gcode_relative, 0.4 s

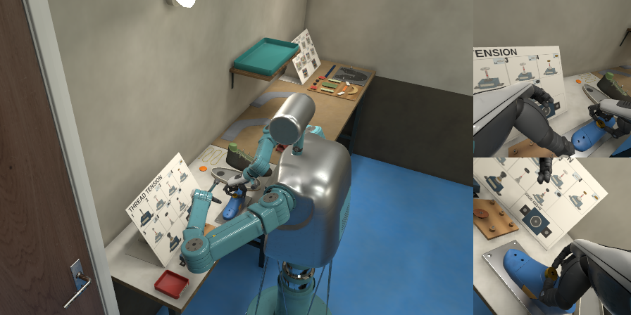R 361 -93 76, 0 0 -100, 99 11 0, 13, tips 17 27 107, 17 66 108, 7 45 63. L 403 80 188, -24 -67 -70, -97 18 16, 85, tips 15 3 125, 21 -96 125, 4 -96 126. Base. Camera -251 1302 1405, 32 -74 -59, -91 -41 2

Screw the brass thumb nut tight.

T1 G91 G1 X0.2 Y1.3 Z-1.2 A-0.3 B0.0 C40.7 S16.2
T1 M100 (thumb) 0.0 -1.6 0.3
T1 M100 (index) -0.3 1.7 -0.7
T2 G91 G1 X0.0 Y0.0 Z0.0 A0.0 B0.0 C0.0 S85.1
